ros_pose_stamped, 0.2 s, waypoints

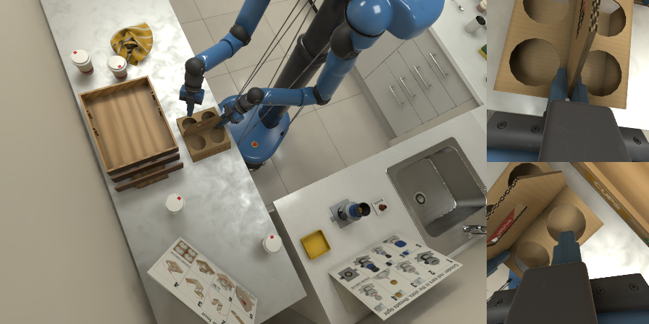R 566 54 999, 24 34 -91, 79 -62 -2, 0. L 457 133 950, 68 -3 -73, -5 -100 0, 8. Base. Camera 818 559 2145, -30 -17 -94, -86 46 19
right_pose: {position: {x: 0.5656, y: 0.0543, z: 0.9987}, orientation: {x: -0.880, y: -0.425, z: -0.187, w: 0.103}}
right_gripper: {position: 0.0000}
left_pose: {position: {x: 0.4568, y: 0.1328, z: 0.9504}, orientation: {x: 0.930, y: -0.023, z: 0.367, w: 0.009}}
left_gripper: {position: 0.0075}
base: {forward: 0.0000, left: 0.0000, turn_left: 0.000}

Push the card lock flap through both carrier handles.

right_pose: {position: {x: 0.5665, y: 0.0591, z: 0.9731}, orientation: {x: -0.793, y: -0.558, z: -0.196, w: 0.144}}
left_pose: {position: {x: 0.4574, y: 0.1329, z: 0.9498}, orientation: {x: 0.930, y: -0.023, z: 0.366, w: 0.009}}
left_gripper: {position: 0.0051}
base: {forward: -0.0001, left: -0.0001, turn_left: 0.000}
